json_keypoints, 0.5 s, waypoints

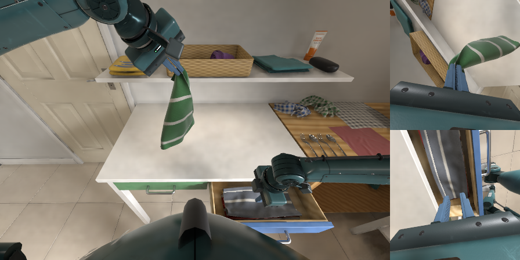R 318 -224 894, 11 0 -99, -99 -1 -11, 24. L 494 48 1270, 62 -35 -70, -29 73 -61, 3. Base. Head 0 43. Camera 113 1 1403, 73 0 -68, 0 -100 0
{"right": {"points": [304.5, -224.4, 1013.7, 339.3, -224.1, 896.8, 295.9, -224.6, 892.0]}, "left": {"points": [419.8, 90.2, 1354.9, 490.8, 56.7, 1263.4, 497.2, 40.2, 1277.3]}, "base": [0.0, 0.0, 0.000], "head": [0.000, 0.750]}

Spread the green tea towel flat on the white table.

{"right": {"points": [304.2, -225.4, 1013.3, 338.9, -225.0, 896.4, 295.6, -225.4, 891.6]}, "left": {"points": [419.0, 89.0, 1355.4, 490.5, 54.6, 1264.8, 496.2, 39.8, 1277.2]}, "base": [-8.4, -73.6, 0.000], "head": [0.002, 0.748]}
